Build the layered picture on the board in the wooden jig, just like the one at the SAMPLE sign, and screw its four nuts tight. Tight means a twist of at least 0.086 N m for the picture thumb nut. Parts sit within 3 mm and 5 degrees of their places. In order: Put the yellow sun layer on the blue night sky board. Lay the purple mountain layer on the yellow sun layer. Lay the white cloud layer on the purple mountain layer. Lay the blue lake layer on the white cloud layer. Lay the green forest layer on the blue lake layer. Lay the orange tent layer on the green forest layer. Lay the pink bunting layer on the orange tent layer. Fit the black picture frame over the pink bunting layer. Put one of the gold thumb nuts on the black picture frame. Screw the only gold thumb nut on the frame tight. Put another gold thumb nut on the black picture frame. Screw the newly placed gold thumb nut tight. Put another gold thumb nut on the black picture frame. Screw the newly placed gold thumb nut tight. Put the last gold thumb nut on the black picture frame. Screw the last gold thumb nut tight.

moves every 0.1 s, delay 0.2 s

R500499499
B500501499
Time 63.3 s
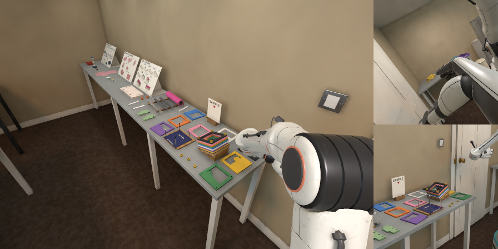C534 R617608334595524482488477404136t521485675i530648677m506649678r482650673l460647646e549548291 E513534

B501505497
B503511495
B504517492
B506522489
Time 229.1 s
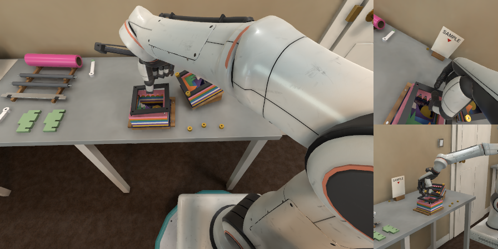C555 R469614373489599496508505600001t524551656i525581658m509564589r486561580l469559572e539529261 E500554

Rt500499500i500501500
R500500499t500498500i500501500
Rt500497500i500502500
Rt500497500i499503500
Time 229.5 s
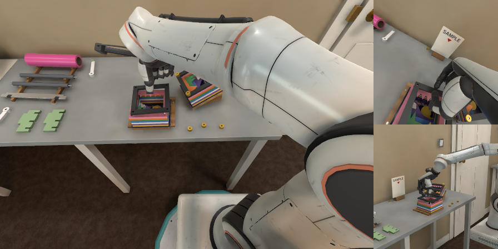C555 R469614373489599496508505600001t524550656i525582658m509564589r486561580l469559572e539529261 E500554

Rt500495500i499506500m500499505r500499502l500499502
Rt500496499i499505499m500499508r500497508l500499505
Ri500503499m500500508r500498505l501498505
Rt501499499m499500509r500496506l501497508
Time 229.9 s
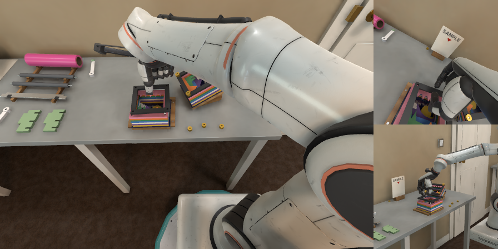C555 R469615373489599496509505599008t524546656i525587658m509563592r486560581l468559574e539529261 E500554

R501498500t501500500m499499507r500497505l501498506
R501492500m500500503l501499505
R501485499m500500503r500500503
R501482493501498498500r500501502l501500502
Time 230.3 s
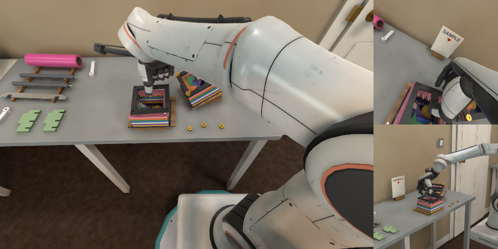C555 R469614373489599496509505599010t524544655i525589657m509562603r486556590l469556582e539529261 E500554

R501484486501496497500r500501502
R501487479501494496500r500501502
R501490474502493495500
R501492475502493494500
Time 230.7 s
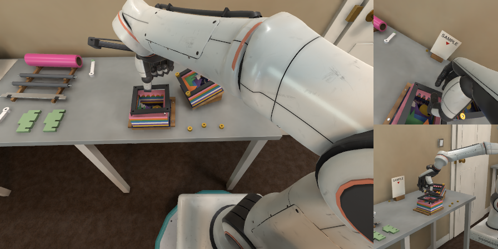C555 R469607367493600497504503600010t525544655i525589657m509562605r486557593l470556585e542529256 E500554

R501493479501494495500
R501497488500496497500
R501499496
hold
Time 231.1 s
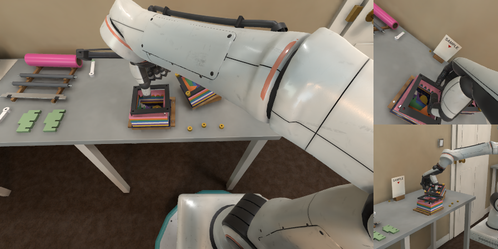C555 R469604359500600500496500600010t525544655i525589657m509562605r486557594l470556585e547529252 E500554

hold
Rt500499501i500502502m500500501
Rt500491510i498514513m499500512
Rt499473521i500534521m498518547
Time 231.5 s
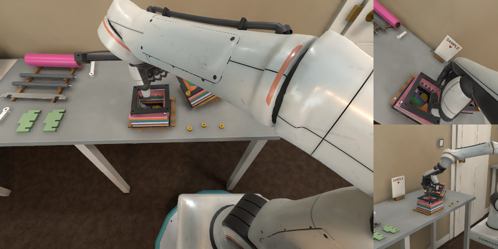C555 R469604359500600500495500600010t525544655i525589657m509562605r486557594l470556585e547529252 E500554

Rt499456520i505548516m497557567
Rt499453508i507536505m500575553
Rt498469499i508517499m502559521
Ri505509498m503534502
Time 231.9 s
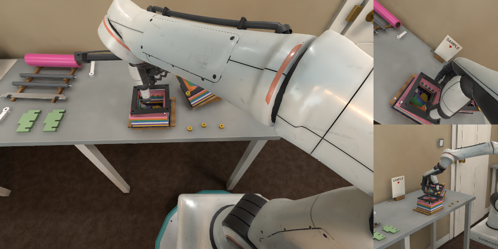C555 R469604359500600500495500600090t524506678i527636680m506599669r486557594l470556585e547529252 E500554

hold
hold
R501504500501499501500t500499500m500502500
R501508500501498501500
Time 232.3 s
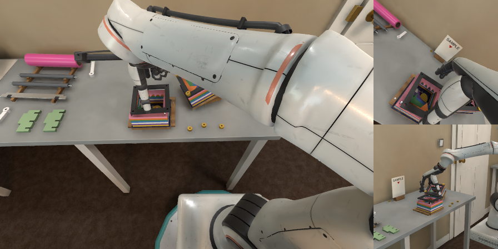C555 R469604359500600500495500600136t522485675i533649677m509648678r486557594l470556585e547529252 E500554

R501510500501498500500
R501509500
R501506500501499501500
hold
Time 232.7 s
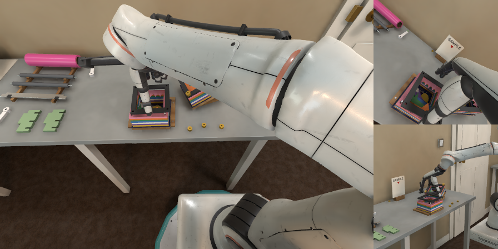C555 R469608359500600501492499600136t522484675i533649677m509649678r486557594l470556585e547529252 E500554

hold
hold
R501504499
R501508498t500501501i500498501m500499500
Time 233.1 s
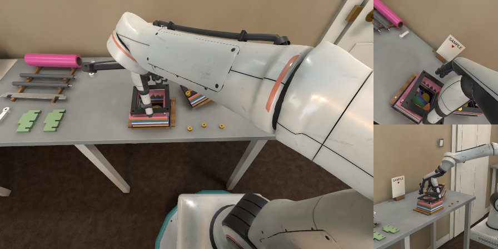C555 R469609359499600502492498600136t522484675i533649677m509649678r486557594l470556585e548530251 E500554

R501509498
R501506499t500502501i500498501m500498500
R500504500
hold
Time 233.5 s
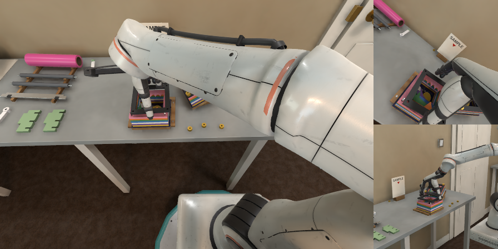C555 R470612359499600502492498600136t522486675i533646678m509648678r486557594l470556585e548530251 E500554

R501501500
Rt499505501i500497500m500497500
Rt499510500i500492500m500492500
Rt500513500i500488500m500488500
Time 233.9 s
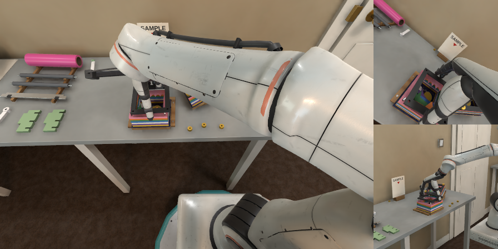C555 R469613359499600502492498600136t522487676i533646678m509647678r486557594l470556585e547529252 E500554

Rt500499500i501500500m500499500
Rt500506502i500499501m500500501r500500499l500500498
Rt500515504i500496502m500497501r500500496l500500496
Rt501519503i499491502m500493500l501500496
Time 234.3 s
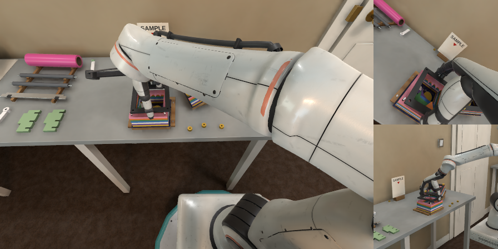C555 R469613359499600502492498600129t521492677i534642678m509642678r486557593l470556584e547529252 E500554

Ri499490502m500492500r500500496l501501496
Ri499489502m500491500r500500496l501501496
Rr500500496
Rr500501496l500501497
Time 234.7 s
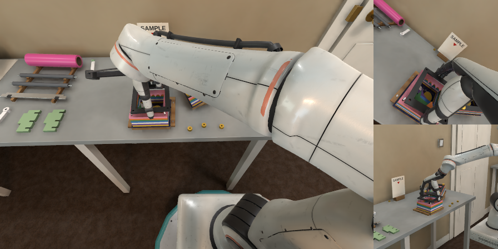C555 R469613359499600502492498600126t521495677i534642678m509642678r486557589l470556580e547529252 E500554

R501499500r499501496l500501497
R501498500
R501496500r499501497l500501497
R500496499500501500500
